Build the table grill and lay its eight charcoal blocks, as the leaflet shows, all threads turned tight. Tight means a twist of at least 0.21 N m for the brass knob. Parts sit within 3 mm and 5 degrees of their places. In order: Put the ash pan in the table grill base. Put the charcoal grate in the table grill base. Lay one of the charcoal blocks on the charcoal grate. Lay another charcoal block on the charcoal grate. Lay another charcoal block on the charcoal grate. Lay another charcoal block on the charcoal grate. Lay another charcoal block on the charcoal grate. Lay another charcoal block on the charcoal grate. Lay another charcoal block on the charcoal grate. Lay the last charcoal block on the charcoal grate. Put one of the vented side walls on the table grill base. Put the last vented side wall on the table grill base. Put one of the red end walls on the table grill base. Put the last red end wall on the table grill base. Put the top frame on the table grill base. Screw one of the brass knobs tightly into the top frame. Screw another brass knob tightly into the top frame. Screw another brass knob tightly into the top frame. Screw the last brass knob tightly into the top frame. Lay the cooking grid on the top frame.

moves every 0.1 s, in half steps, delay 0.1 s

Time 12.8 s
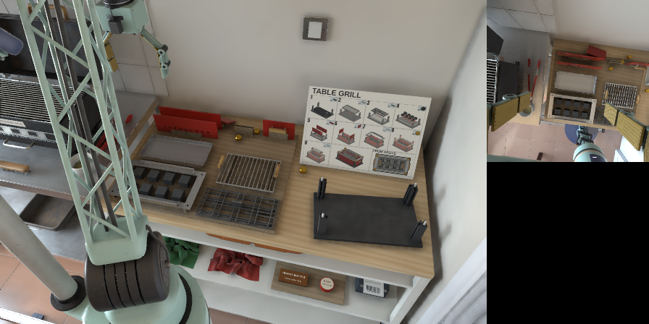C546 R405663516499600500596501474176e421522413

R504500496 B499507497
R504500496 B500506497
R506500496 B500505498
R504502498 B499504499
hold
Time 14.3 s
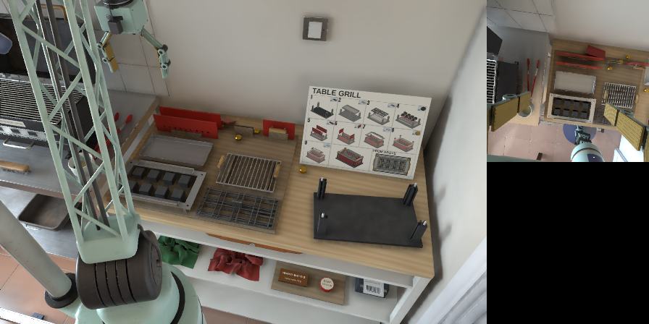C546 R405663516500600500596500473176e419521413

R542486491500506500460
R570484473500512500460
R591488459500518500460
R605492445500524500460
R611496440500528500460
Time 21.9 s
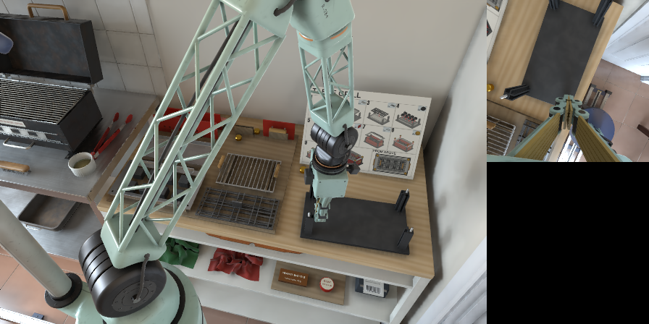C546 R547733416500600500499500400000e512538394

R490456508
R476470518500500502540
R455484537500502502540
R431488553500504500540
R411490569500504500540
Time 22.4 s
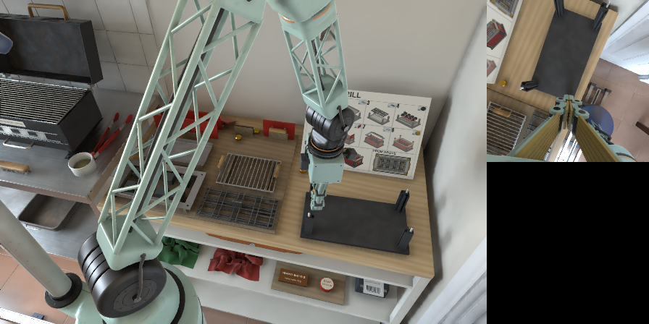C546 R542722420500600500498500400000e501531392

R403490577500504502540
R401494579502506502540
R399498579502506504540
R397498579502506504540
R399500581502506504540
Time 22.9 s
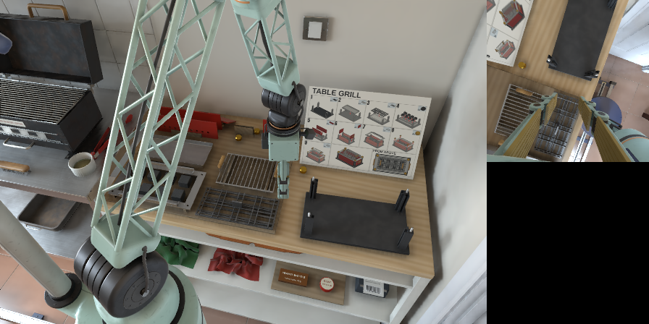C546 R517720440502600499493499400066e484528405

R397502579504506504540
R397504579504504506540
R397504581504504506537
R399504579504506506500
R397508579504506506500
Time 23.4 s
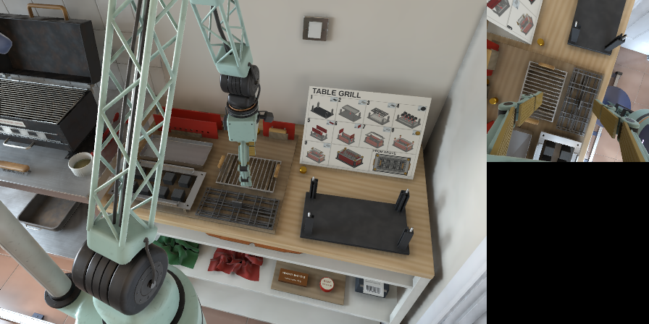C546 R490720461502600498488499401137e466529418

R397508581504506506500
R399510581504506506500
R399510579504506506500
R399514579504506506500
R397516581504504504500
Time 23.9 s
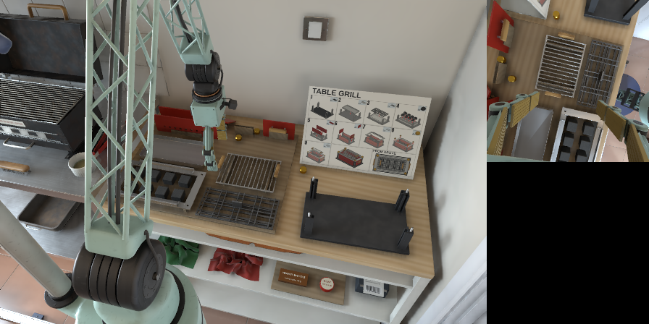C546 R463723481502600498482499402146e449533431

R399518581504504504500
R399520579504506506500
R399524579504506506500
R399528579504504504500
R403536577504504504500
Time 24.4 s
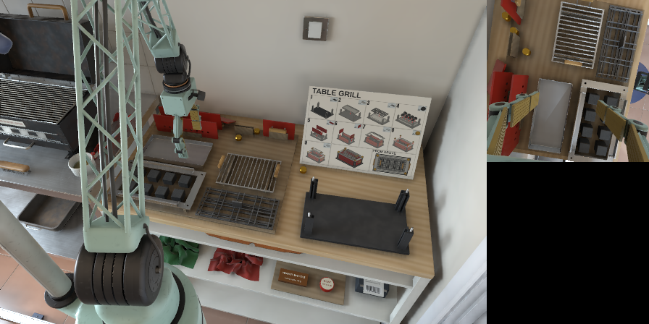C546 R436727502502600499477499403146e432541444

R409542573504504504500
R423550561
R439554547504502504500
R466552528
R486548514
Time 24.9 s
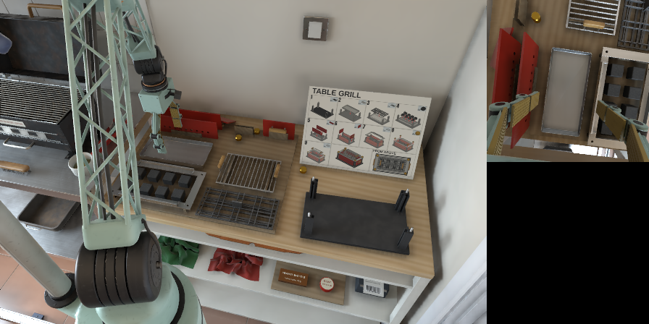C546 R414738518502600498474499404146e418554458

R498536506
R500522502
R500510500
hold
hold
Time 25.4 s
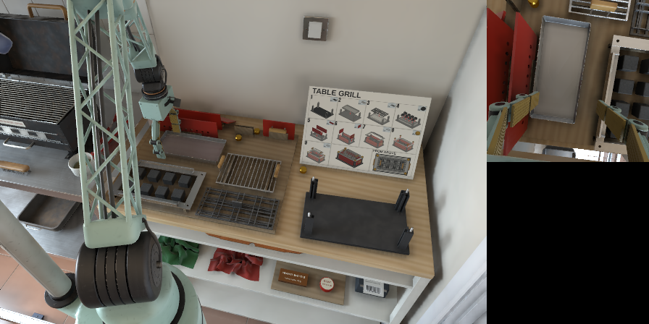C546 R412747520501600500473500404146e417559463

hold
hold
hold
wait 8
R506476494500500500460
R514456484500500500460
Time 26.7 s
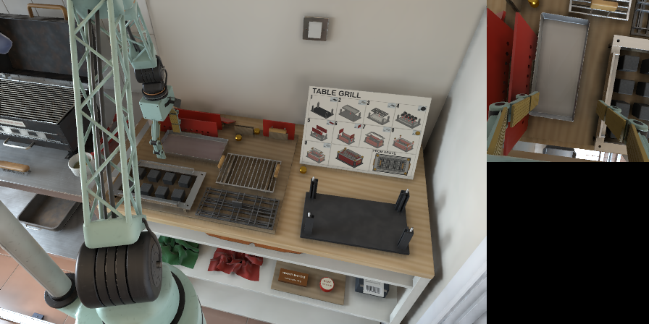C546 R412747520500600500473500404146e417559462

R526460466500502500460
R535486456
R528514464498502500460
R514530482498502500460
R504534496498502500460
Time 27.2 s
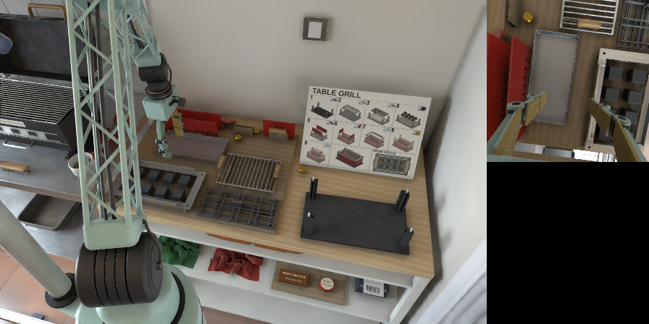C546 R419741512500600501472501404105e422552456

R502522498498500500460
R500508498498500500460
R500504500500500500462
hold
hold
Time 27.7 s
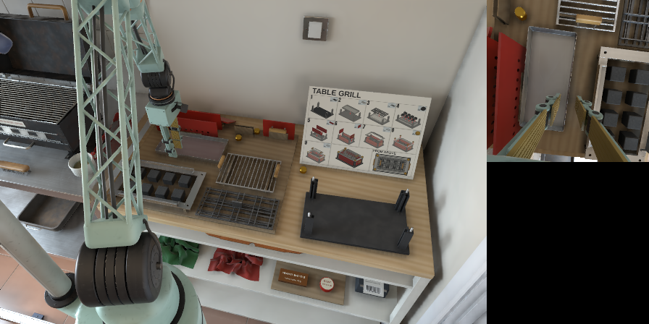C546 R419746512499600500472500404033e422556460

hold
hold
hold
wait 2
R502514500
R502528500
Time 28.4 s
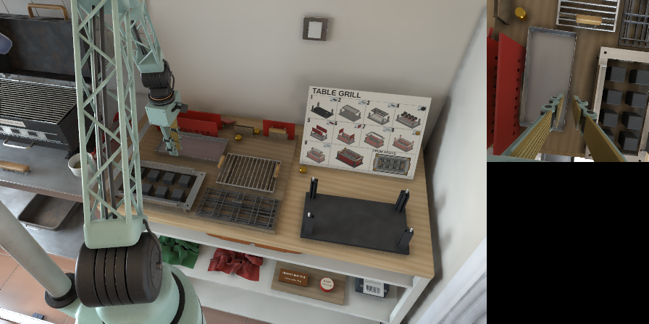C546 R419746512499600500472500404024e422556459

R502530502
R500522500
R500516498500500498500
R500512500
R500504500500500500500
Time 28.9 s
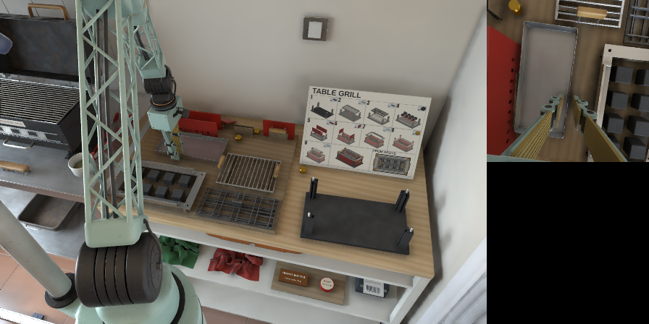C546 R419752512500600500472500404024e422560463

hold
hold
R500500500500500500476
hold
hold
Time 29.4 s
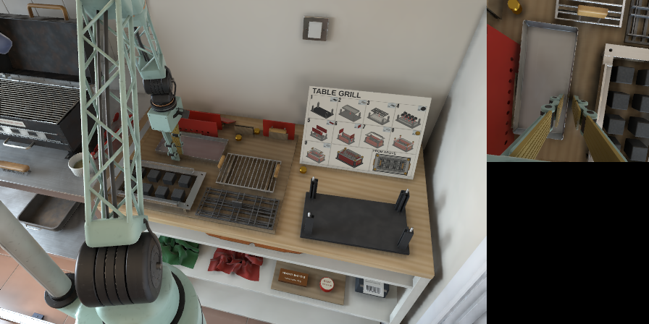C546 R419753512500600500472500404024e422561464

hold
hold
hold
hold
hold
R496500488
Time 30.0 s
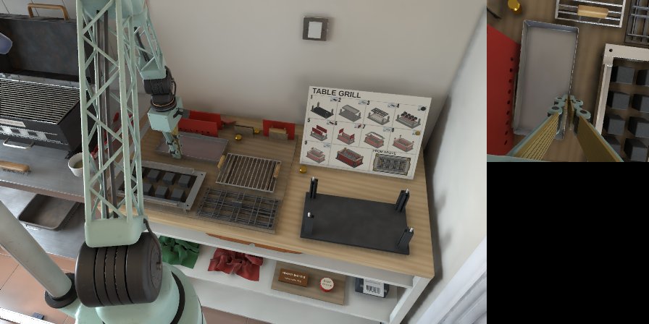C546 R419753512500600500472500404002e422561464

R492500478
R490500472
R490500474
R492500480
R494500484498500500518
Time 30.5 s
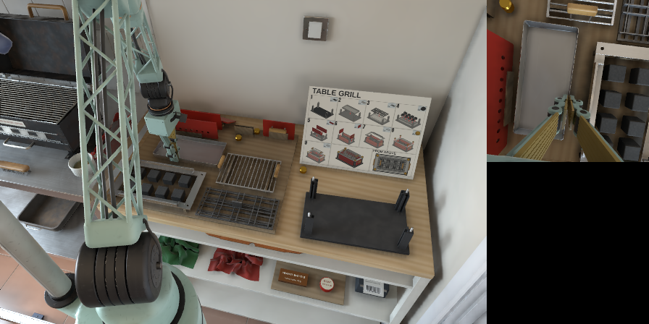C546 R418753506500600501472501404002e421559462

hold
hold
hold
hold
hold
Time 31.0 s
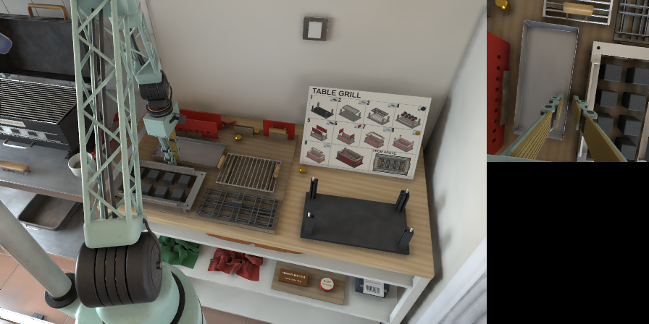C546 R417753505500600500472500404024e420558462

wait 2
R500474500
R502446504500500500540
R512430518500500500540
R523438538500500500540
R533468558498500500540
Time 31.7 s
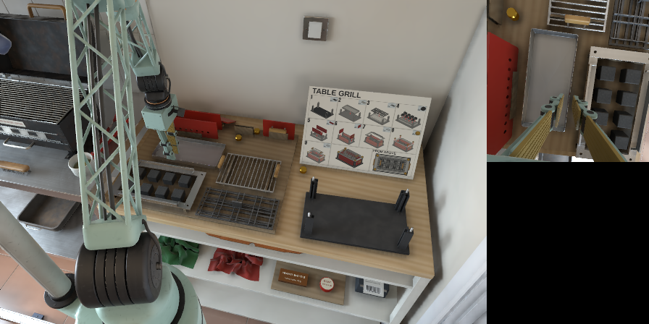C546 R418744506500600500472501404024e421552456

R539496565498502500540
R529528548500502500540
R514538524502500500540
R504534508502500498540
R502524502502500498540
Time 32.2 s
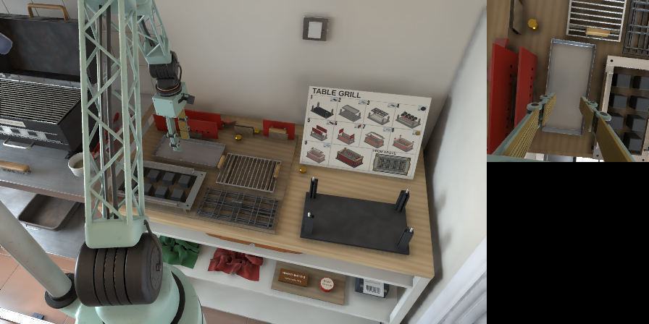C546 R425743518499600499471499404064e426557460

R500510498502500500540
R500504498502500500540
R500502500502500500540
R500498500502500500532
hold
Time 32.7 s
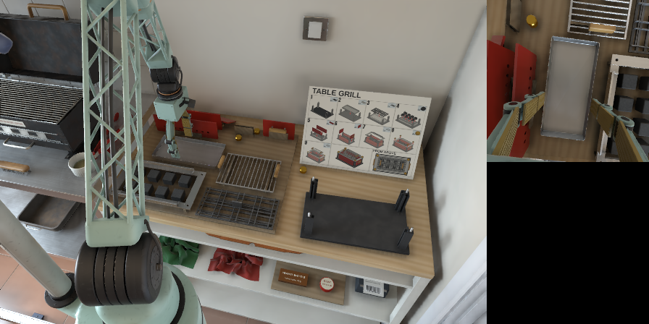C546 R425747519500600500471500404127e426558462

hold
hold
hold
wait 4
R516506494
R530512490
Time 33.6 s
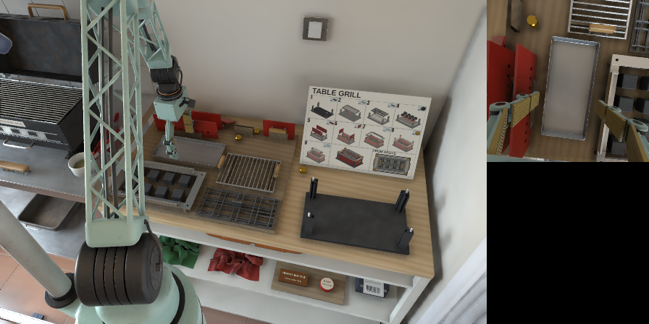C546 R425746519500600500471500404145e426558462

R530520490
R520524494
R510526496
R504526498
R500522500
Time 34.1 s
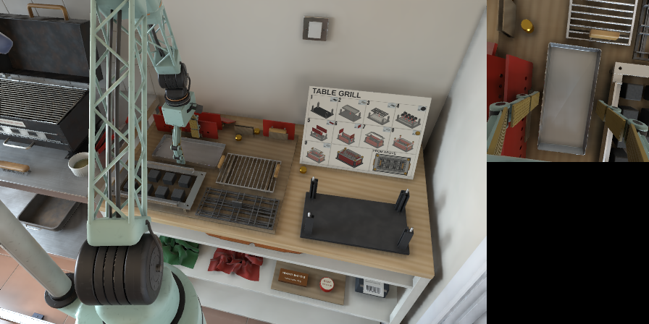C546 R431752517499600500471500404145e431561465

R500516502
R500506500
hold
hold
R500500500500500500460
R500500500500500500460
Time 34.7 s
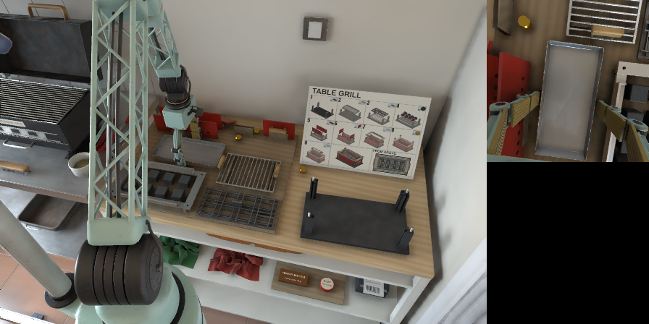C546 R431755517500600500471500404145e431564467

R500500500500500500460
R500500500500500500460
R500500500500500500460
R500500500498500500490
R500500500498500500490
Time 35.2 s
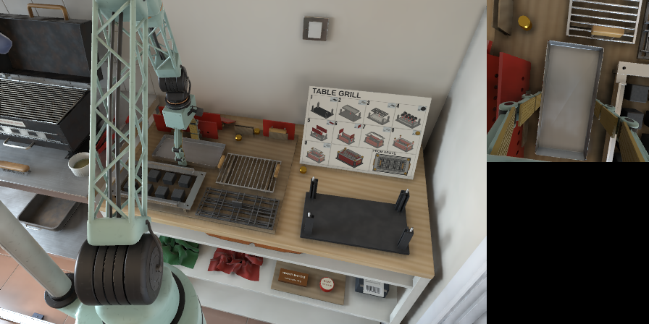C546 R431755517500600500471500404128e431564467

R500500500500500500490
hold
hold
hold
hold
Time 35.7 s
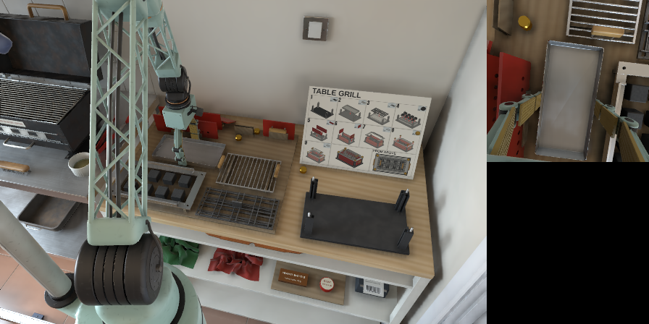C546 R431755517500600500471500404128e430564467

hold
R500476500
R502448498
R512416492
R528400486
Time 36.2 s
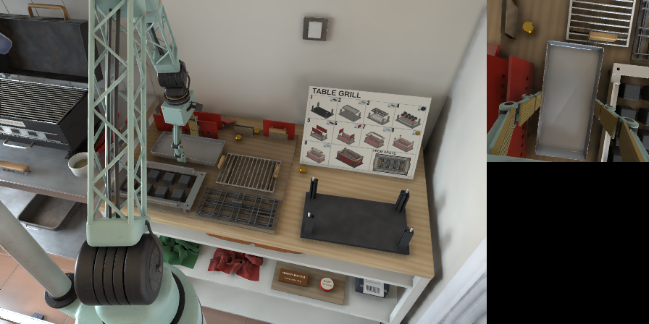C546 R432748517500600500471500404128e431560464

R550400475498498500500
R571410463
R589428455
R597438449
R601448449496498498500
